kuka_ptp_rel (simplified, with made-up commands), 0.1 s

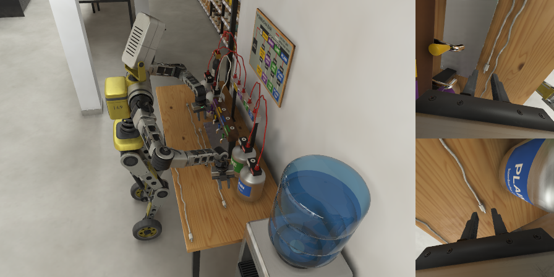R joints 61 80 -78 95 73 -69 -59, 413 -488 111, 14 -14 -98, 97 -20 17, 29. L joints 67 24 -80 104 64 -96 -6, 409 52 132, 9 3 -100, -99 -12 -9, 29. Torso joints 435. Base. Camera 65 -1419 1321, 19 72 -67, 97 -22 4

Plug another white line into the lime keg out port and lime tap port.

R: PTP_REL {A1 -0.33, A2 -1.76, A3 -0.72, A4 -2.16, A5 -1.68, A6 -1.22, A7 -2.93}
L: PTP_REL {A1 -0.49, A2 -0.83, A3 -1.71, A4 -2.04, A5 -0.69, A6 -0.16, A7 -2.20}
